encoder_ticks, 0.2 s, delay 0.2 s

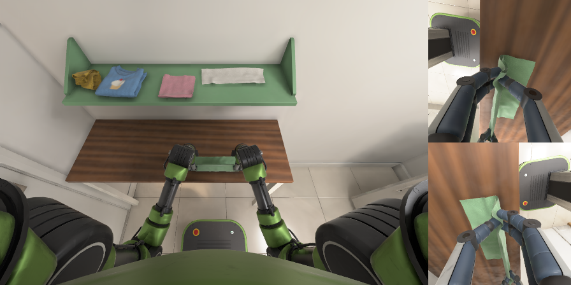R joints -19 -11 126 -11 -79 -157, 418 -113 879, -3 7 -100, -100 6 4, 0, tips 0 -5 147, 12 4 147, -12 5 148. L joints -21 -10 126 -12 -79 -157, 419 104 879, -4 -7 -100, 100 5 -4, 0, tips 0 4 146, 12 -5 147, -12 -6 148. Torso joints 626. Base. Camera 100 0 1617, 52 0 -85, 0 -100 0
1828,1922,3487,1922,1151,258,0,0,-5,147,12,4,147,-12,5,148,1810,1929,3479,1915,1147,267,0,0,4,146,12,-5,147,-12,-6,148,626,0,0,2048

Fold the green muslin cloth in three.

1851,1970,3439,1952,1107,233,1,0,21,131,12,-16,137,-12,-17,136,1830,1978,3430,1942,1104,248,0,0,-21,130,12,14,137,-12,16,136,626,0,0,2048
